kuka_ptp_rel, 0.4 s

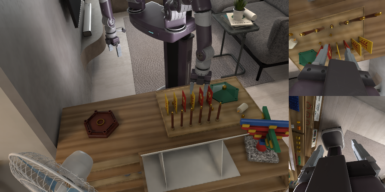R joints -14 26 30 122 2 1 12, 328 -117 171, 0 -1 -100, 0 -100 1, 94. L joints 66 54 -15 122 23 16 -51, 251 545 185, 12 1 -99, 59 -81 6, 56. Torso joints 779. Base. Camera 928 1065 996, -40 -60 -70, -77 63 -10

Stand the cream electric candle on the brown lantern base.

R: PTP_REL {A1 0.01, A2 0.14, A3 -0.10, A4 0.11, A5 -0.11, A6 -0.18, A7 0.10}
L: PTP_REL {A1 7.76, A2 4.11, A3 -1.12, A4 -10.28, A5 -20.48, A6 10.85, A7 0.24}
